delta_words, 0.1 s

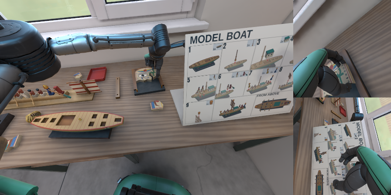R 385 122 130, 17 94 31, -86 -2 51, 49, tips 15 15 124, 24 78 125, 6 79 125, -10 41 66, -22 39 59. L 31 317 436, -3 100 1, 15 1 -99, 50, tips 15 -13 124, 24 -79 125, 7 -79 125, -10 -42 56, -22 -42 51. Base. Camera 367, -5 77 63, 100 6 0

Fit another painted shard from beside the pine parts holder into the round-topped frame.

R right 0t500500500i500500500l501500499 L down 4 tipaway 0 close 15t501488499i499505500m500507499r499500501l501500500 B500500500
